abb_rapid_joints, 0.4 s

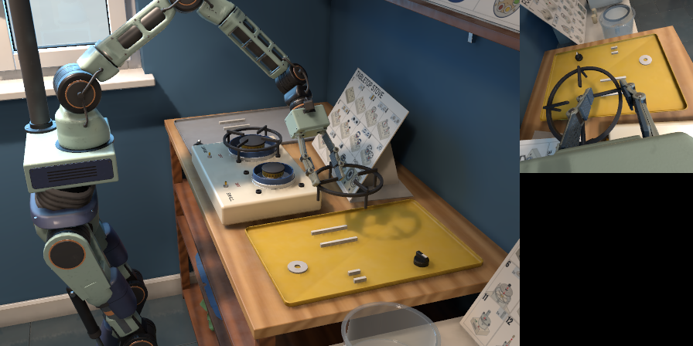R joints -7 49 -19 89 -47 42 -67, 610 -258 979, 10 -70 -70, -99 -14 0, 60. Torso joints 415. Base. Camera 49 -1535 1667, 26 86 -44, 96 -29 -1
MoveAbsJ [-6.9,49.4,-19.3,88.9,-46.8,42.3,-67.3], vmax, fine, tool0;
g_MoveTo 60.4;
Set_torso [414.7];
Set_base [0.0,0.0,0.0];

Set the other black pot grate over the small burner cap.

MoveAbsJ [-13.2,46.1,-18.2,88.4,-35.4,62.6,-57.2], vmax, fine, tool0;
g_MoveTo 50.7;
Set_base [-0.1,0.0,0.0];
